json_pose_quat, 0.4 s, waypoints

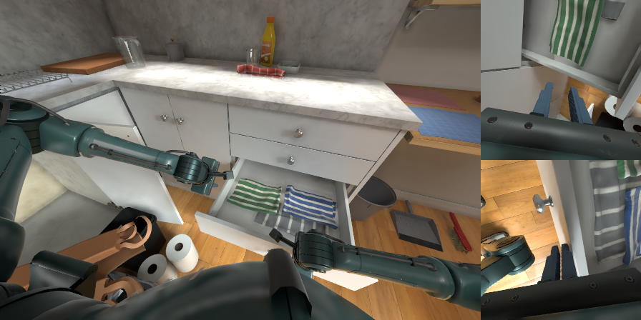R 310 -119 572, 23 -3 -97, 96 -15 23, 5. L 477 186 689, 57 -8 -82, -81 13 -58, 28. Base. Head 12 42. Camera 111 17 1142, 73 15 -67, 21 -98 0
{"right": {"position": [0.310, -0.119, 0.572], "rotation": [0.088, 0.756, 0.644, 0.077], "gripper": 0.005}, "left": {"position": [0.477, 0.186, 0.689], "rotation": [0.200, -0.621, 0.723, -0.226], "gripper": 0.028}, "base": [0.000, 0.000, 0.000], "head": [0.209, 0.733]}

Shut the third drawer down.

{"right": {"position": [0.351, -0.125, 0.571], "rotation": [0.120, 0.752, 0.639, 0.105], "gripper": 0.008}, "head": [0.211, 0.733]}
